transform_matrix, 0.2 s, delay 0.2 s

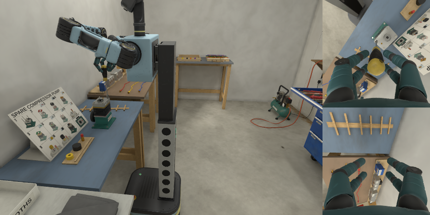R 404 -327 325, 36 -9 -93, 92 19 34, 46, tips 18 -31 131, 19 31 131, -19 31 131, -19 -31 131. L 315 -62 376, 0 0 -100, 75 66 0, 29, tips 19 22 131, 19 -23 131, -19 -22 131, -19 23 131. Base. Camera -204 1111 667, 11 -90 -42, -99 -12 0
right matrix: -0.147 0.921 0.361 0.404 0.977 0.193 -0.094 -0.327 -0.156 0.338 -0.928 0.325; gripper: 0.046; thumb: 0.018 -0.031 0.131; index: 0.019 0.031 0.131; middle: -0.019 0.031 0.131; ring: -0.019 -0.031 0.131
left matrix: -0.660 0.751 -0.001 0.315 0.751 0.660 -0.002 -0.062 -0.001 -0.002 -1.000 0.376; gripper: 0.029; thumb: 0.019 0.022 0.131; index: 0.019 -0.023 0.131; middle: -0.019 -0.022 0.131; ring: -0.019 0.023 0.131
base: 0.000 0.000 0.000

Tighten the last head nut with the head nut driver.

right matrix: -0.147 0.921 0.361 0.404 0.977 0.193 -0.093 -0.327 -0.156 0.339 -0.928 0.325
left matrix: -0.921 0.390 0.000 0.315 0.390 0.921 0.000 -0.062 0.000 0.000 -1.000 0.380
